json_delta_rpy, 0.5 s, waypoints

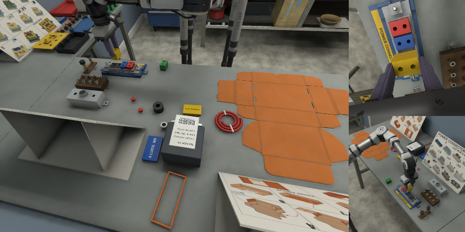R 537 -405 116, -1 1 -100, 100 -4 -1, 39. Base. Camera 1146 6 524, -57 -16 -81, -18 98 -7

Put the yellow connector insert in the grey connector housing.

{"arm": {"position": {"x": -0.7, "y": -6.8, "z": -36.3}, "rotation": {"roll": -0.4, "pitch": 0.0, "yaw": 0.8}, "grip": 0.27}, "base": {"forward": -0.1, "left": -0.2, "turn_left": 0.0}}
